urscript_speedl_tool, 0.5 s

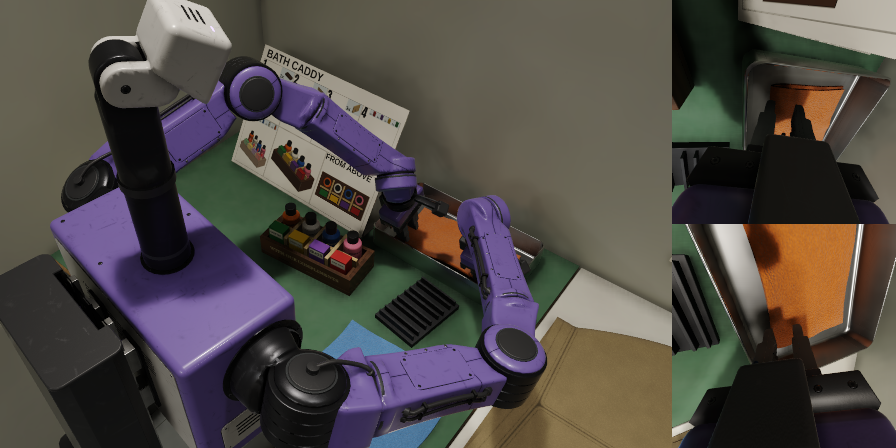R 300 1014 888, 20 95 24, 60 -31 74, 24. L 152 1014 1009, 20 95 24, 59 -31 74, 24. Base. Camera 1062, 0 70 71, 100 0 0

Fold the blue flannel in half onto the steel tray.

speedl(in_tool([-0.001, 0.017, -0.099, 0.08, -0.01, 0.00]), a=5) # right
rq_move(191) # right
speedl(in_tool([-0.001, 0.017, -0.099, 0.09, -0.01, 0.00]), a=5) # left
rq_move(190) # left
set_base([0.000, 0.000, 0.000])
